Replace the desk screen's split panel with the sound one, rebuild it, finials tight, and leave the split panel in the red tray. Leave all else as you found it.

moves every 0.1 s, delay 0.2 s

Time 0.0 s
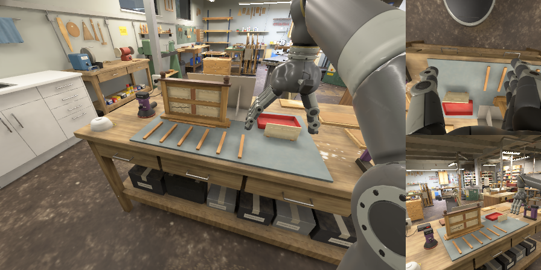C534 R560558351500600500404500528152t500408676i530590678m500590678r470590678e549530262 E516534

hold
R500499500
R500497500e500497500
R500493500e500493500
R501490500e500489500
R501487500e500486500
R500484500e500483500
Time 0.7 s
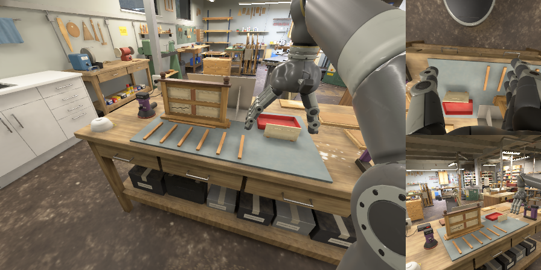C534 R560557351500600500404500528152t500408676i530590678m500590678r470590678e549530262 E516534

R500480500e500481500
R500477500e500480501
R500475500e500480502
R500476500e500480502
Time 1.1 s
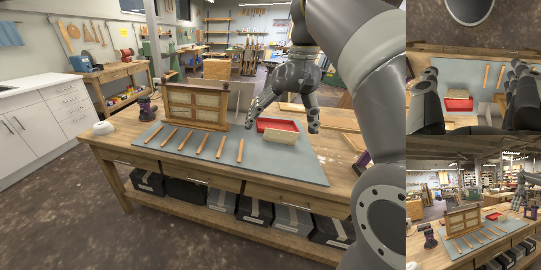C534 R560557351500600500404500528152t500408676i530590678m500590678r470590678e549529263 E516534

R500479500e500480500
R500480500e500480500
R500479500e500480500
R500479500e500480500
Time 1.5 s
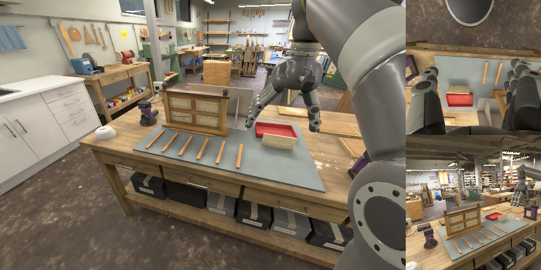C534 R560556351500600500404500528152t500408676i530590678m500590678r470590678e549529263 E516534

R500481500e500480499
R500481500e500480499
R500481500e500480499
R500479500e500480500
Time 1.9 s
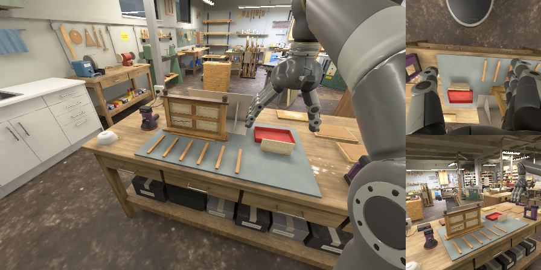C534 R560556351500600500404500528152t500408676i530590678m500590678r470590678e549529263 E516534

R500480500e500480500
R500481500e500480499
R500479499e500480500
R500479499e500480500
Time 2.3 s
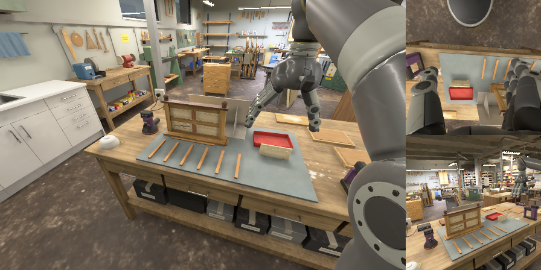C534 R560556351500600500404500528152t500408676i530590678m500590678r470590678e549530263 E516534

R500480500e500480500
R501481500e500480500
R501481500e500480500
R500480500e500480500
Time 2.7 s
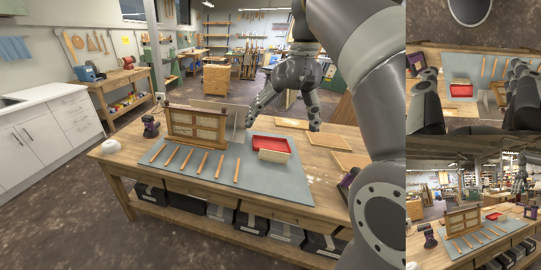C534 R559556351500600500404500528152t500408676i530590678m500590678r470590678e549530263 E516534

R500480500e500480500
R500481500e500480500
R500480500e500480500
R500479500e500480500
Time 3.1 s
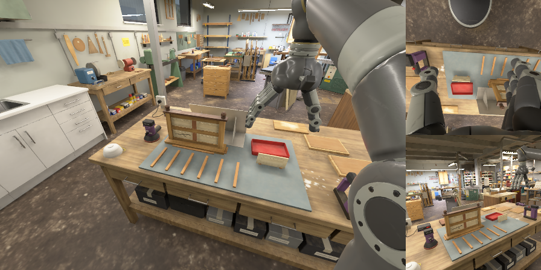C534 R560556351500600500404500528152t500408676i530590678m500590678r470590678e549529263 E516534

R500480500e500480500
R500480500e500480500
R500481500e500480499
R500480500e500480500
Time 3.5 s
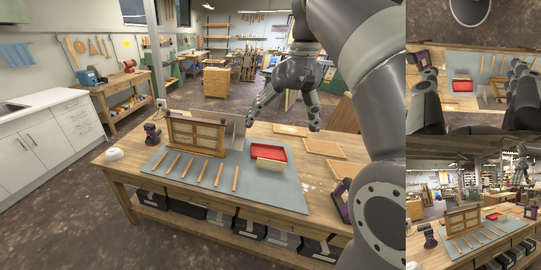C534 R560556351500600500404500528152t500408676i530590678m500590678r470590678e549530263 E516534

R500479500e500480500
R500480500e500480500
R500481500e500480499
R500480500e500480500
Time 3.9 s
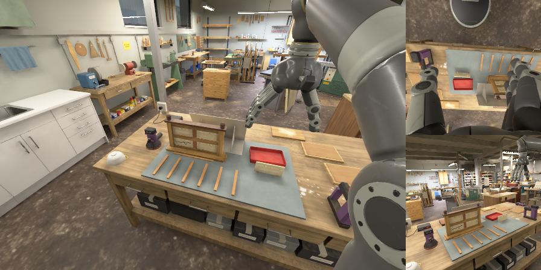C534 R560556351500600500404500528152t500408676i530590678m500590678r470590678e549530263 E516534

R500480500e500480500
R500480500e500480500
R500479500e500480500
R500480500e500480500
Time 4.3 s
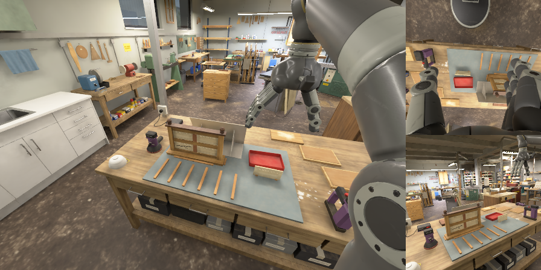C534 R560556351500600500404500528152t500408676i530590678m500590678r470590678e549529263 E516534

R500481500e500480499
R500482500e500479499
R500483499e500479497
R500486499e500481497
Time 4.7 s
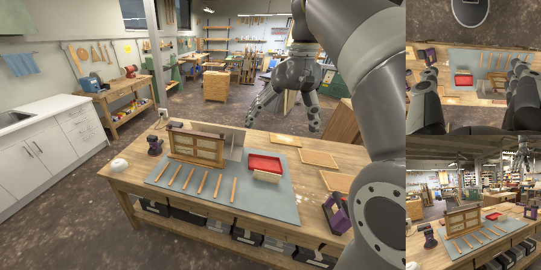C534 R560556351500600500404500528152t500408676i530590678m500590678r470590678e549530263 E516534

R500489500e500486498
R501493500e500492500
R501496500e500497500
R500498500
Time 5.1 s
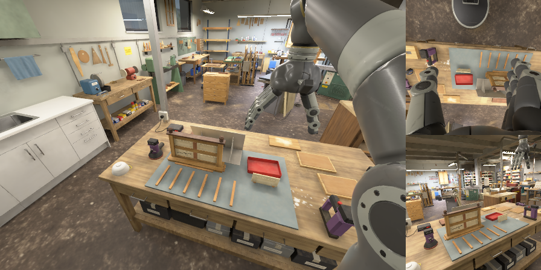C534 R560558351500600500404500528152t500408676i530590678m500590678r470590678e549530262 E516534

hold
hold
hold
B500500505
B500500514
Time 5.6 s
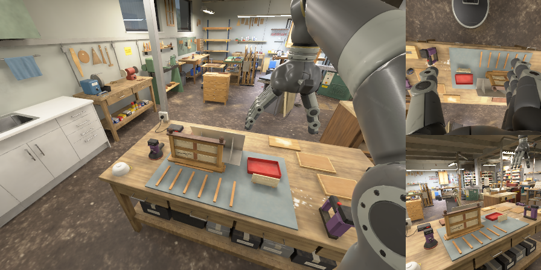C534 R560558351500600500404500528152t500408676i530590678m500590678r470590678e549530262 E516534

B500500524
R499500500 B500500532
R499500500 B500500540
B500500548
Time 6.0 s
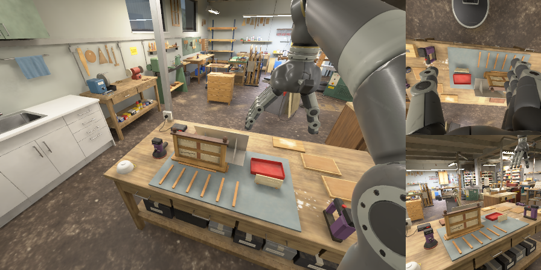C534 R560558351500600500404500528152t500408676i530590678m500590678r470590678e549530262 E516534

B500500555
R499499500 B500500561
B500500567
R499500500 B500500572
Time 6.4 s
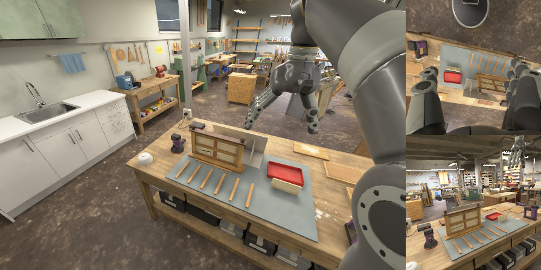C534 R559558351500600500404500528152t500408676i530590678m500590678r470590678e549530262 E516534

B500500575
B500500578
B500500580
B500500581
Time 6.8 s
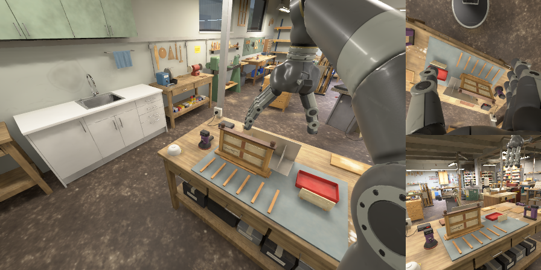C534 R559558351500600500404500528152t500408676i530590678m500590678r470590678e548530263 E516534

B500500580
B500500579
B500500577
B500500574
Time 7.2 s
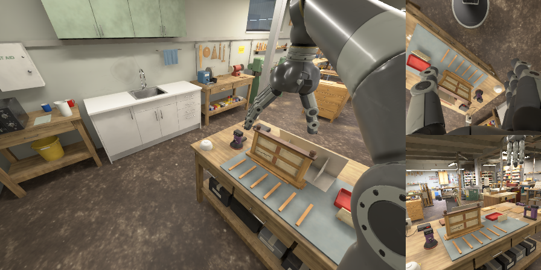C534 R559558351500600500404500528152t500408676i530590678m500590678r470590678e549530262 E516534

B500500569
B500500564
B500500558
B500500551
